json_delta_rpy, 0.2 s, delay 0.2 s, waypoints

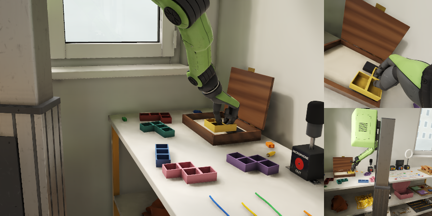R 259 -571 813, 15 2 -99, 38 -93 4, 2, tips 15 38 124, 24 54 125, 7 55 125, -10 43 56. Base. Camera -855 -463 1154, 96 9 -25, 10 -100 2

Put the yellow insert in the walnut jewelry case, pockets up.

{"arm": {"position": {"x": 0.3, "y": -0.1, "z": -3.6}, "rotation": {"roll": 0.8, "pitch": -0.7, "yaw": 1.0}, "grip": 0.00, "thumb": {"thumb_x": 1.6, "thumb_y": 13.4, "thumb_z": -4.5}, "index": {"index_x": -2.3, "index_y": -7.1, "index_z": -2.7}, "middle": {"middle_x": -0.8, "middle_y": -7.7, "middle_z": -3.8}, "ring": {"ring_x": 0.0, "ring_y": 0.1, "ring_z": 0.0}}}
